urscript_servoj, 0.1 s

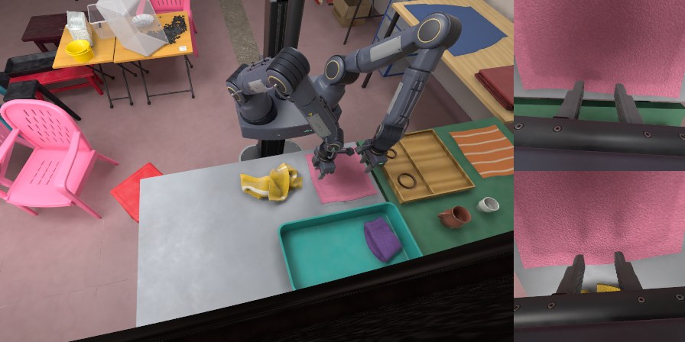R joints -33 58 5 104 -37 37 -18, 371 55 46, 0 0 -100, 100 -5 0, 39. L joints 13 35 2 120 -47 29 -62, 379 261 46, 0 0 -100, -100 4 0, 40. Torso joints 506. Base. Camera 839 -316 951, -50 11 -86, 20 98 1
servoj([-0.5692, 1.0043, 0.0959, 1.8088, -0.6391, 0.6442, -0.3205]) # right
rq_move(166) # right
servoj([0.2329, 0.6063, 0.0380, 2.0988, -0.8192, 0.5073, -1.0781]) # left
rq_move(163) # left
set_torso([0.506])
set_base([0.000, 0.000, 0.0000])

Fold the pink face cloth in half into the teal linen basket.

servoj([-0.5687, 1.0595, 0.0763, 1.7969, -0.6644, 0.5999, -0.3184]) # right
servoj([0.2179, 0.6693, -0.0122, 2.0940, -0.8656, 0.4410, -1.0216]) # left
set_base([0.000, 0.000, 0.0001])
